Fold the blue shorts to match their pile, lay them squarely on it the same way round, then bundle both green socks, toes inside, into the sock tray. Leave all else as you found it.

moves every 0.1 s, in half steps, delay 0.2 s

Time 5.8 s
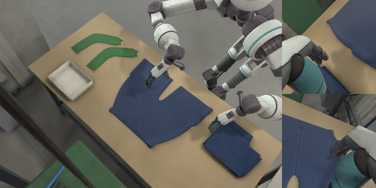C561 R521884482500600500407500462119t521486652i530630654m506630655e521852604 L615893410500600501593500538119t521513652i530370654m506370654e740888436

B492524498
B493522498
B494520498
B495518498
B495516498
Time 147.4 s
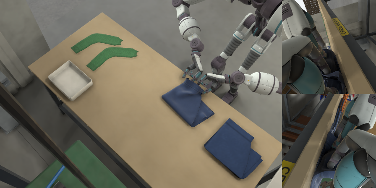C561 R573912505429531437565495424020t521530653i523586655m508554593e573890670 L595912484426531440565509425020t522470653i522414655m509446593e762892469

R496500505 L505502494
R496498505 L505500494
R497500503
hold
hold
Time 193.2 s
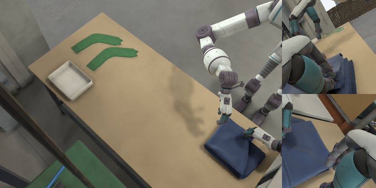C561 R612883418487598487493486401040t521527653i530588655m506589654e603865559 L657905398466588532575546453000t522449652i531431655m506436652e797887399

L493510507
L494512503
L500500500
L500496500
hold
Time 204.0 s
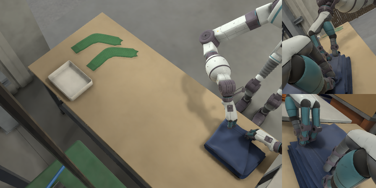C561 R634907417518597483492484402010t521543654i530573655m505574654e613881563 L660907396466588533575547452000t522449652i529430655m506435653e800888400

L504502496
hold
Rm501499500 L503500497
R497504500
Ri500500499
hold
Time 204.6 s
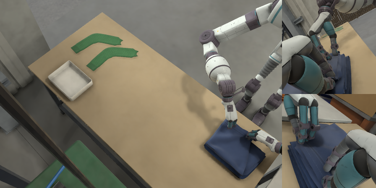C561 R634907417518597483493484402010t522543653i530573655m506574655e613881563 L662907395466588533575547452000t522449652i529430655m506435653e801887400

R500502500t499499501
Rt499499500
Rt500504499i500497499m500498499
Rt501508498i500494499m500496499
Rt501509498
Rt500506498
Rt500502500m500496499 L500500500500500500500t504469485
Rt499498501i500501500m500497499 L501500499499500499500t504473488i500523490m501507496
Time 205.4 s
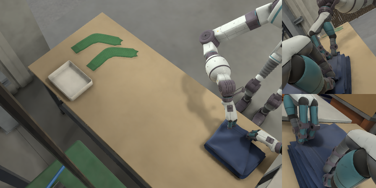C561 R634907417518597483493484402002t523549651i530569653m506573655e613881563 L662907395466588533575547452000t522449652i529430655m506435653e801887400

Rt499496501 L501500496497498497500t502487495i500513495m500502499
Ri500501501 L501498496496498493500t499503500i498500499m500495501
Rt499497501i500501501 L501496499495498491500t498505501i497500499m500497501
L500494497492498491500t500509502i498498500m500494501
R500504500t500498501i500501500m499499500 L502494496492500491500i498499500m500497501
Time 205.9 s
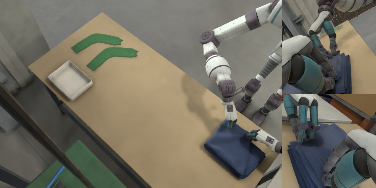C561 R634907417518597483493484402002t522548652i530569653m506572654e613881563 L662907395467589531576544452000t521449652i532430655m506433654e801886399

L503494497492500491500t500506500i498496499m500493500
L503492497492500491500t500500499i499498499m500499500
Rm500499500 L503492497492500491500t500502500i500496500m500498500
Rt500498500 L501492499492500491500i501498501
L501492499492500491500t500505501i501496501m500496500
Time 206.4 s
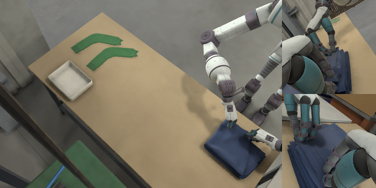C561 R634907417517597483493484402004t522546653i530570654m505571654e613881563 L663906394474593524579535450012t521458653i529427654m506425655e801883396

L501490496492500491500t500501500i501500500m500500499
L503490494493500493500t500503500i500498500m500497500
L503492497494500494500t500505500i500495500m500494500
Lt500509500i500491500m500491500
L500498500i500493500
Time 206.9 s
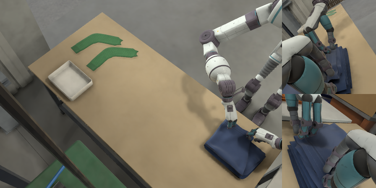C561 R634907417517597483493484402005t522545653i530570654m506571654e613881563 L664904393481597517581525448017t521461653i530423655m506424654e800879393

hold
hold
R500498500 L501496499501498499500t500499500i500501500m500501500
R500492500 L503490497500494497500t501500500i500499500m500499500
R499484501 L503482494500490497500t500501500
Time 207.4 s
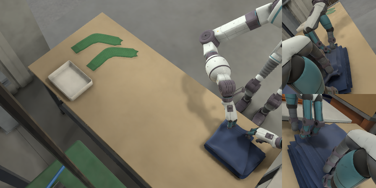C561 R634907417517597483492484402005t522545653i530570654m506571654e613881563 L664903393482597516582524447034t521469653i530415655m506415654e800878392

R499478501 L504478493500488497500i500499500m500499500
R499470501 L506472492501486496500t500503500i500498500m500498500
R499466501 L509466489500482494500t500501500i500499500m500499500
R494460503503500506500t500499500i500502500m500501500 L509462486496480496500t500502500i500498500m500498500
R491456505503502511500t500498501i500503501m500503501 L509460486492478497500
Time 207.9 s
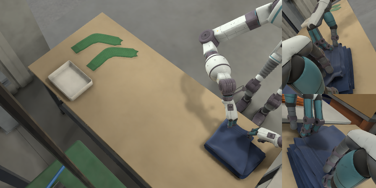C561 R634903417518597483492484402005t522544653i530570654m506570654e612879563 L665899391484597516587521455036t521470653i530414655m506414654e802876391

R486454508502502517500t500494501i500507501m500507501 L507462485489478497500
R479458512504502518500t500498500i500503500m500503500 L505464482486476497500
R469456514502502520500t500496500i500504500m500505500 L502464482484476498500
R462460515504502518500t500499500i500501500m500500499 L500466480486478500500
R457464516504502518500t500496500i500504500m500504500 L499472479487480498500
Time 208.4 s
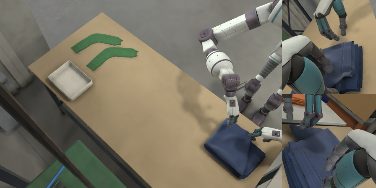C561 R630892419507599485493485401015t522540653i530576655m506576655e608874561 L667889387486599505595515471040t521472653i530412655m506412654e806870388

R460470516504502516500t500499500i500501500m500501500 L498478480487482498500
R464476515501502513500t500496500i500504500m500505500 L497482486490486498500
R469480514501502510500t500498500i500501500m500501500 L497484489492488500500e499488493
R474486511503502509500t500495500i500504500m500504500 L499490490494492500500
R481490507501500507500t500493500i500507500m500507500 L499494493496494499500
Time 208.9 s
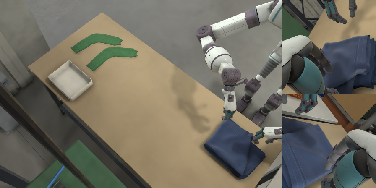C561 R621884423493599487493487401020t521538653i530578655m506578655e604867563 L667883382487599493598512485040t521472653i530412655m506412654e807867386

R490496504t500492500i500508500m500508500 L499498496
Rt500495500
hold
L500500500499500501500
hold
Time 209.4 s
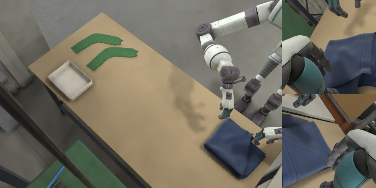C561 R615881425488598488493487401039t521528653i530588655m506588655e603865564 L667881379488599488599511491040t521472653i530412655m506412654e806865385

hold
E498499
R500500500 E483495
E455486
E419475
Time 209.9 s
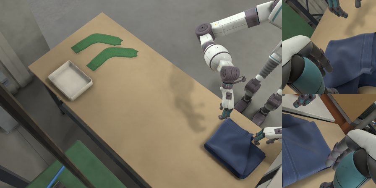C561 R615881425488598488493487401040t521528653i530588655m506588655e603865564 L667881379488598488599511491040t521472653i530412655m506412654e806866386

E387465
E364458
E355455
E360457
E380463
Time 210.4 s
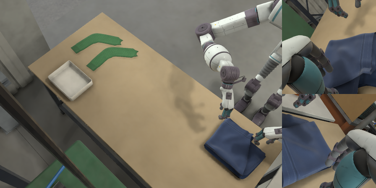C561 R615881425488598488493487401040t521528653i530588655m506588655e603865564 L667881379488598488599511491040t521472653i530412655m506412654e806866386

E412473
hold
hold
hold
hold
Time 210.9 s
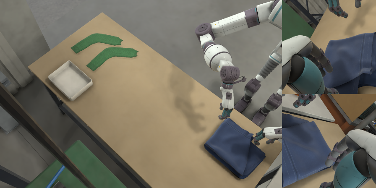C561 R615881425488598488493487401040t521528653i530588655m506588655e603865564 L667881379488598488599511491040t521472653i530412655m506412654e806866386

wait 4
B500499500
B500498500
B500496500
B500494500
B500493500
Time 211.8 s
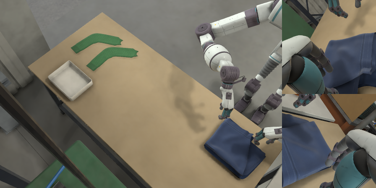C561 R615881425488598488493487401040t521528653i530588655m506588655e603865565 L667881380488598488599511491040t521472653i530412655m506412654e806866386

B500492500
B501490500
B501488500
B501487500
B500486500
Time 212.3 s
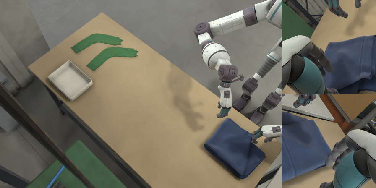C561 R612881428488598488493487401040t521528653i530588655m506588655e600865567 L664881382488598488599511491040t521472653i530412655m506412654e803866388

B500485500
B500483500
B501482500
B501480500
B501479500
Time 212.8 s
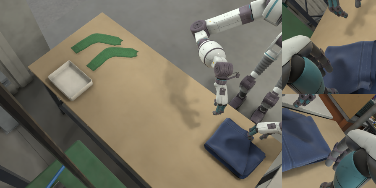C561 R607881433488598488493487401040t521528653i530588655m506588655e595865572 L658881387488598488599511491040t521472653i530412655m506412654e798866393

B501478500
B501477500
B501475501
B501474501
B501472500
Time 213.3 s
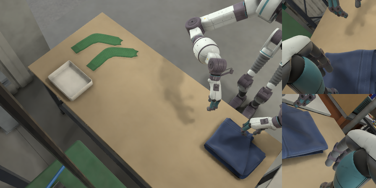C561 R599881440488598488493487401040t521528653i530588655m506588655e586865579 L650881394488598488599511491040t521472653i530412655m506412654e790866400

B501471500
B501470500
B501470500
B501469500
B501467500
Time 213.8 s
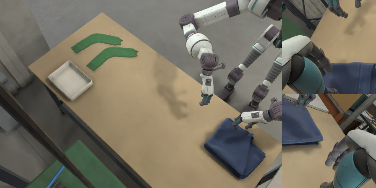C561 R588881449488598488493487401040t521528653i530588655m506588655e576865588 L640881404488598488599511491040t521472653i530412655m506412654e779866410

B501466500
B501465500
B501465500
B501464500
B501463500
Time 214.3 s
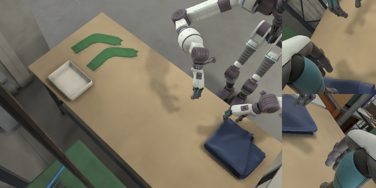C561 R576881460488598488493487401040t521528653i530588655m506588655e563865600 L627881415488598488599511491040t521472653i530412655m506412654e767866421

B501462501
B501461501
B502460500
B502460500
B501459500
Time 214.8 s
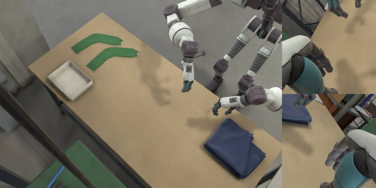C561 R563881471488598488494487401040t521528653i530588655m506588655e549865612 L615881426488598488599511491040t521472653i530412655m506412654e753866434

B501459500
B501458500
B502458500
B502457501
B502457500
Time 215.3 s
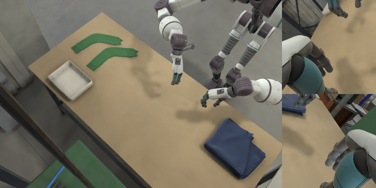C561 R546881487488598488494487401040t521528653i530588655m506588655e533865626 L598881442488598488599511491040t521472653i530412655m506412654e737866448

B501457500
B501457500
B501456501
B502456500
B502456500
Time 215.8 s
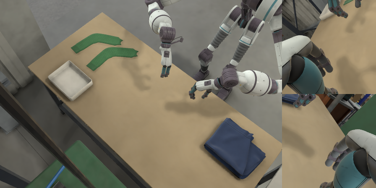C561 R530881501488599488494487401040t521528653i530588655m506588655e517865641 L581881456488598488599511491040t521472653i530412655m506412654e721866463

B502456500
B501455501
B501456500
B501456500
B502456500
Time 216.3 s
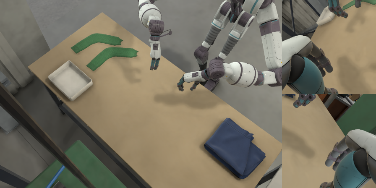C561 R513881516488599488494487401040t521528653i530588655m506588655e500865655 L564881471488599488599511491040t521472653i530412655m506412654e704866478

B502456501
B502457500
B501457500
B501457500
B501457500
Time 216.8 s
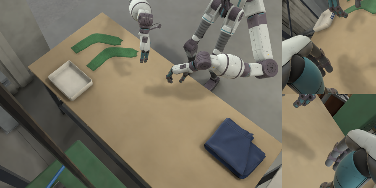C561 R496881531488599488494487401040t521528653i530588655m506588655e483865670 L548881486488599488599511491040t521472653i530412655m506412654e687866493

B501458500
B501459500
B502459501
B502459500
B502460500
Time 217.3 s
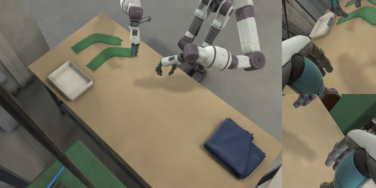C561 R480881545488599488494487401040t521528653i530588655m506588655e467865685 L532881500488598488599511491040t521472653i530412655m506412654e671866507

B501461500
B501462501
B501463500
B501463500
B501464500
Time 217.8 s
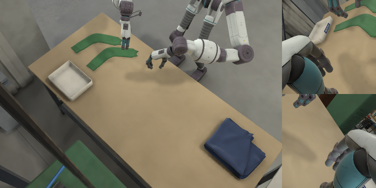C561 R465881559488599488494487401040t521528653i530588655m506588655e451865698 L516881513488599488599511491040t521472653i530412655m506412654e656866521

B501465501
B501466500
B501467500
B501468500
B501469500
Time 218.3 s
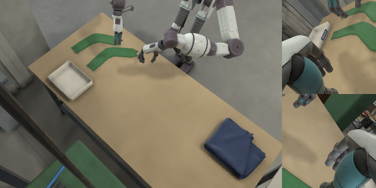C561 R451881571488599488494487401040t521528653i530588655m506588655e438865710 L503881526488598488599511491040t521472653i530412655m506412654e642866533

B501470500
B501471500
B501472500
B501473500
B501474500
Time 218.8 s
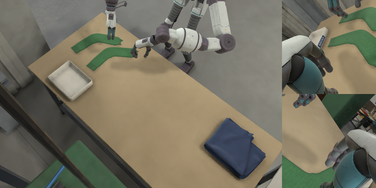C561 R439881581488599488494487401040t521528653i530588655m506588655e426865720 L491881536488598488599511491040t521472653i530412655m506412654e631866543

B501476500
B501477500
B501479501
B501480501
B501481500
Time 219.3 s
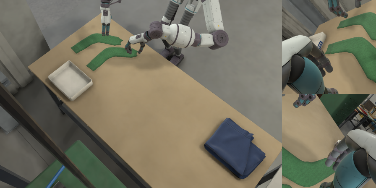C561 R429881590488599488494487401040t521528653i530588655m506588655e416865729 L481881545488598488599511491040t521472653i530412655m506412654e621866552

B501482500
B500484500
B500485500
B500487500
B501488500
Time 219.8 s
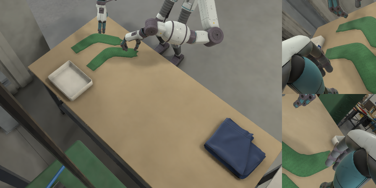C561 R422881596488599488494487401040t521528653i530588655m506588655e409865735 L474881551488598488599511492040t521472653i530412655m506412654e614866558

B501490500
B500491500
B500492500
B500493500
B500495500
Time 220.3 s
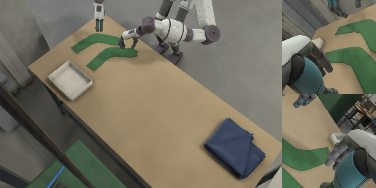C561 R418881599488599488494487401040t521528653i530588655m506588655e405865739 L470881554488599488599511492040t521472653i530412655m506412654e609866562

hold
B500499500
hold
hold
hold
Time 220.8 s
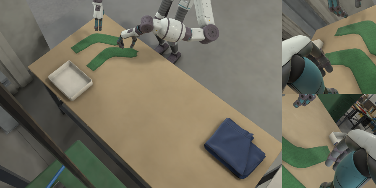C561 R416881601488599488494487401040t521528653i530588655m506588655e403865740 L468881556488598488599511492040t521472653i530412655m506412654e608866563

hold
E509502
E532508
E566516
E601524
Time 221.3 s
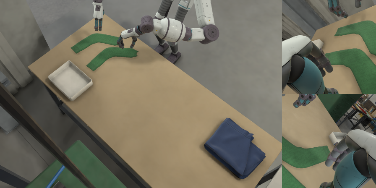C561 R417881601488599488494487401040t521528653i530588655m506588655e403865740 L468881556488598488599511492040t521472653i530412655m506412654e608866563

E628531
E643534
E644535
E630531
E602525
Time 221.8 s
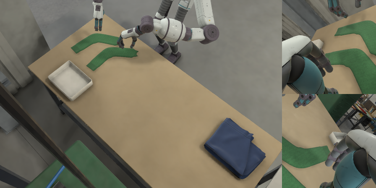C561 R417881601488598488494487401040t521528653i530588655m506588655e403865740 L468881556488598488599511492040t521472653i530412655m506412654e608866563

E565516
hold
hold
hold
hold
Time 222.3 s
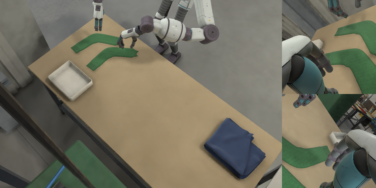C561 R417881601488598488494487401040t521528653i530588655m506588655e403865740 L468881556488598488599511492040t521472653i530412655m506412654e608866563

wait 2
R494500497500502500500 L497500506
R487500495501506499500 L493500510501502499500
R482500492501508499500 L487502518
R475502491500510497500 L482502522501502499500
R468504486500514497500 L479504528503504497500
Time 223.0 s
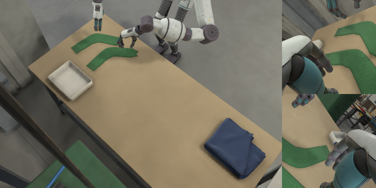C561 R415881601488599488492487401040t521528653i530588655m506588655e403865740 L468881557488599488599511491040t521472653i530412655m506412654e607866563

R461506485502518496500 L478506532503504497500
R458510482503520494500 L472510537504504496500
R451516480503522494500 L469514543503506494500
R448518480502522496500 L468518544503506494500
R450520482502524496500 L470522544504506496500
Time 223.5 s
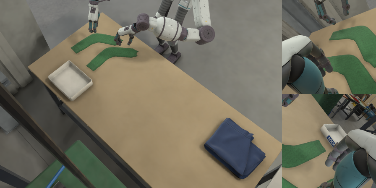C561 R407882597490599491479489403040t521528653i530588655m506588655e403866736 L463882565490599491599509488040t521472653i530412655m506412654e600868564

R451522483503524497500 L472522543504506496500
R454524480503524497500 L473526542504506496500
R454528480502524496500 L473528542504506496500
R452530482502524496500 L473532539504506496500
R454532483502522496500e504502475 L473532539504506496500
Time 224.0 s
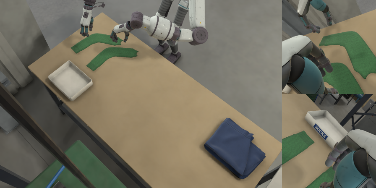C561 R395888593494600495459493409040t521528653i530588655m506588655e405868729 L455887576494600494598505483040t521472653i530412655m506412654e590872565

R454532483503522497500 L476534539504506496500
R457534483503524494500 L476534539504506496500
R459536483503524494500 L478536538504506496500
R458538485503522497500 L476538536503506497500
R458540485500520500500 L479542536501506499500
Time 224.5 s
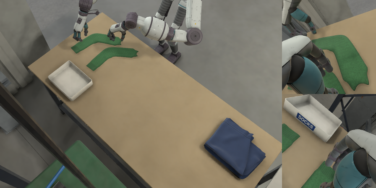C561 R384895589497600498443497418040t521528653i530588655m506588655e407869722 L450895585498600498598502479040t521472653i530412655m506412654e582877568

R464542488500518500500 L483542532501506499500
R471542489499514501500 L486542526501506499500
R478540491499510501500 L489540521500506500500
R480536494500508503500 L491534517
R486526494501506501500 L494526514
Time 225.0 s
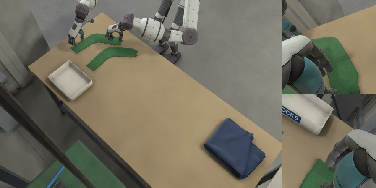C561 R373906585501600500428500430040t521528653i530588655m506588655e410872715 L444906595500600500596500473040t521472653i530412655m506412654e577882572

R490518495500506500500 L495518510500502500500
L498512504
R497504500
L501500501
hold
